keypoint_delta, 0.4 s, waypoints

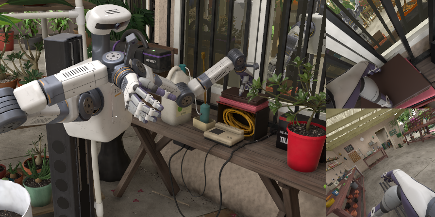R 11 350 964, 88 35 -31, -31 -7 -95, 96, tips 15 -12 123, 21 106 124, 4 106 125, -13 107 122, -28 104 102. L 440 661 2020, -2 100 2, -65 0 -76, 89, tips 15 3 125, 21 -99 126, 4 -103 126, -12 -103 121, -28 -102 103. Base. Camera 897, 1 35 94, 100 -2 0

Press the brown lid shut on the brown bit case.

R500500500 L500522499496499495504499505t500507499i500494498m500500500r500500500l500500500 B500500500
